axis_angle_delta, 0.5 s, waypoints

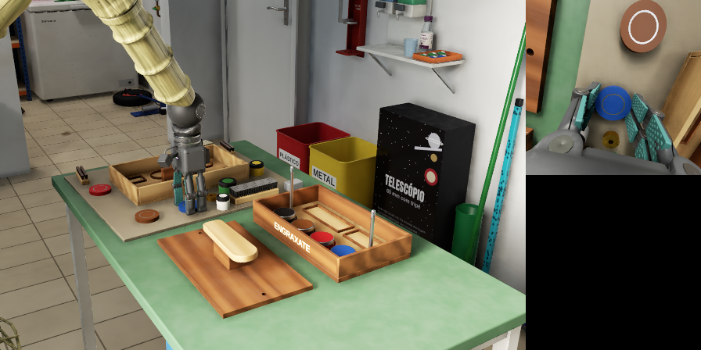R 681 -240 26, -1 -1 -100, -14 99 -1, 53. Camera 291 -1533 633, 38 85 -37, 91 -41 0

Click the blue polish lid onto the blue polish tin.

position: 0.5 -0.8 3.2; rotation: -1.00 0.06 -0.03 0.1; gripper: 4.3
